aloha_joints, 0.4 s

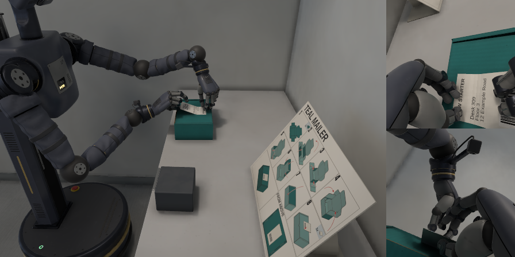R joints 26 9 -59 99 -71 -43 94, 572 92 864, 86 36 -35, 38 1 93, 23, tips 15 27 124, 24 65 125, 6 65 125, -10 41 65, -21 40 59. L joints 64 15 -37 64 57 -87 -24, 663 106 843, -8 10 -99, -58 80 13, 11, tips 15 -34 124, 24 -59 125, 6 -60 125, -10 -40 66, -21 -39 60. Torso joints 569. Base. Camera 664 -998 1380, -4 86 -51, 100 4 -1
[1.113, 0.261, -0.654, 1.123, 0.993, -1.512, -0.427, 0.12, 0.015, -0.034, 0.124, 0.024, -0.059, 0.125, 0.006, -0.060, 0.125, -0.010, -0.040, 0.066, -0.021, -0.039, 0.060, 0.449, 0.157, -1.034, 1.726, -1.247, -0.758, 1.646, 0.24, 0.015, 0.027, 0.124, 0.024, 0.065, 0.125, 0.006, 0.065, 0.125, -0.010, 0.041, 0.065, -0.021, 0.040, 0.059, 0.569, 0.000, 0.000, 0.000]

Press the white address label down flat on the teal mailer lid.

[1.110, 0.258, -0.658, 1.112, 0.991, -1.509, -0.431, 0.18, 0.015, -0.034, 0.124, 0.026, -0.069, 0.127, 0.006, -0.062, 0.126, -0.010, -0.040, 0.066, -0.021, -0.039, 0.060, 0.437, 0.163, -1.036, 1.743, -1.247, -0.763, 1.639, 0.22, 0.015, 0.028, 0.124, 0.023, 0.065, 0.125, 0.006, 0.064, 0.125, -0.010, 0.040, 0.066, -0.021, 0.039, 0.060, 0.569, 0.000, 0.000, 0.000]
